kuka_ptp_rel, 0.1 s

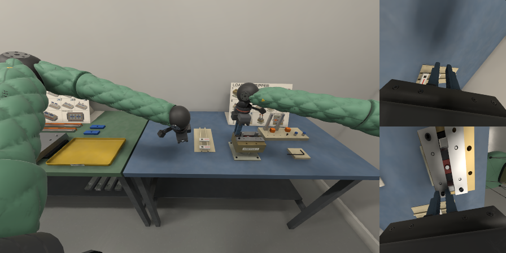R joints 94 40 -91 110 -88 90 -32, 721 -103 128, 0 0 -100, -98 -22 0, 13. L joints 113 48 -117 137 63 -79 -153, 627 174 114, 49 11 -87, 79 38 49, 15. Torso joints 614. Base. Camera 149 21 539, 79 19 -58, 23 -97 0

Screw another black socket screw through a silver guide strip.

R: PTP_REL {A1 -0.40, A2 0.01, A3 0.18, A4 0.02, A5 -0.35, A6 0.02, A7 -11.92}
L: PTP_REL {A1 -0.22, A2 -0.05, A3 -0.14, A4 0.00, A5 -0.32, A6 0.06, A7 0.16}
SET_torso({t1 2.7})
